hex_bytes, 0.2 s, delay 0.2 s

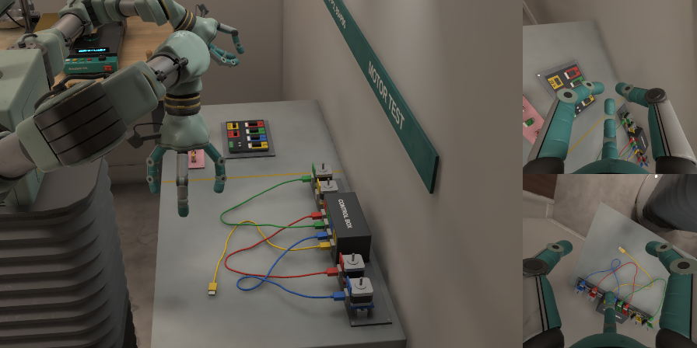R -140 648 930, -2 98 -21, -5 21 98, 114, tips 0 -67 147, 56 32 147, -56 32 147. L -77 666 1589, 73 64 23, 61 -77 19, 21, tips 0 18 147, 16 -9 147, -16 -9 146. Base. Camera 914, -1 55 84, 100 1 0

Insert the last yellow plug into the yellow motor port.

7949B994A99980F84C6898008408017B17D180084E7D4800800800800800800800DA1800800800800800800800800800800800800
